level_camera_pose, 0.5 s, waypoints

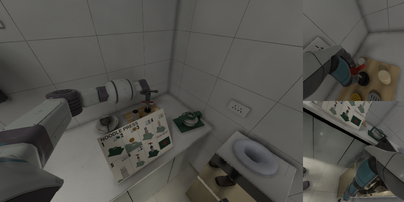R 353 729 26, 0 100 -1, -29 1 96, 119, tips 21 -14 152, 30 130 154, 6 130 154. L -34 621 780, 0 100 0, -5 0 -100, 28, tips 22 -33 153, 30 -82 154, 6 -83 154. Base. Head 18 38. Camera 754, 0 62 78, 100 0 0
R588682256500600499471501596119t500500500i500500500m500500500 L492655445500600500495500400028t500500500i500500500m500500500 B500500500 E500500

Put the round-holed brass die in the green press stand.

L492656445500600500495500400034t500503500i500497500m500497500
